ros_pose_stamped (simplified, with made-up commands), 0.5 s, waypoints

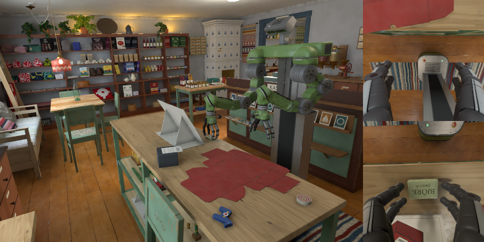R 530 -168 32, 1 0 -100, -2 100 0, 75, tips 18 -47 147, 18 44 147, -18 45 147, -18 -46 147. L 363 143 107, 0 0 -100, 0 -100 0, 126, tips 18 74 147, 18 -74 147, -18 -74 147, -18 74 147. Base. Camera 1391 1116 607, -42 -86 -29, -89 45 -5
right_pose: {position: {x: 0.5296, y: -0.1679, z: 0.0317}, orientation: {x: -0.009, y: 1.000, z: -0.001, w: 0.003}}
right_gripper: {position: 0.0753}
right_thumb: {thumb_x: 0.0184, thumb_y: -0.0469, thumb_z: 0.1468}
right_index: {index_x: 0.0184, index_y: 0.0443, index_z: 0.1470}
right_middle: {middle_x: -0.0184, middle_y: 0.0448, middle_z: 0.1466}
right_ring: {ring_x: -0.0184, ring_y: -0.0460, ring_z: 0.1470}
left_pose: {position: {x: 0.3631, y: 0.1430, z: 0.1067}, orientation: {x: -1.000, y: 0.000, z: 0.001, w: 0.000}}
left_gripper: {position: 0.1261}
left_thumb: {thumb_x: 0.0184, thumb_y: 0.0740, thumb_z: 0.1466}
left_index: {index_x: 0.0184, index_y: -0.0741, index_z: 0.1465}
left_middle: {middle_x: -0.0184, middle_y: -0.0741, middle_z: 0.1465}
left_ring: {ring_x: -0.0184, ring_y: 0.0741, ring_z: 0.1465}
base: {forward: 0.0000, left: 0.0000, turn_left: 0.000}

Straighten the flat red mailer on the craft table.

right_pose: {position: {x: 0.5293, y: -0.1726, z: 0.0811}, orientation: {x: -0.248, y: 0.969, z: 0.000, w: 0.004}}
right_gripper: {position: 0.1087}
right_thumb: {thumb_x: 0.0184, thumb_y: -0.0629, thumb_z: 0.1468}
right_index: {index_x: 0.0184, index_y: 0.0623, index_z: 0.1470}
right_middle: {middle_x: -0.0184, middle_y: 0.0618, middle_z: 0.1466}
right_ring: {ring_x: -0.0184, ring_y: -0.0620, ring_z: 0.1470}
left_pose: {position: {x: 0.3630, y: 0.1430, z: 0.1068}, orientation: {x: -1.000, y: 0.000, z: 0.001, w: 0.000}}
